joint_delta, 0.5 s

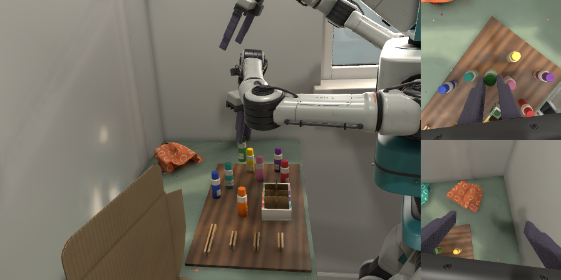R joints 118 26 -83 60 -94 95 -146, 641 -210 441, 50 0 -87, 0 -100 0, 128. L joints 89 12 -80 81 -100 90 -140, 530 -7 172, 19 -10 -98, -47 -88 0, 21. Torso joints 351. Base. Camera 95 1050 631, 43 -82 -37, -90 -44 -7

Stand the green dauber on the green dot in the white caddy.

L481639510783519529641497 B500500500
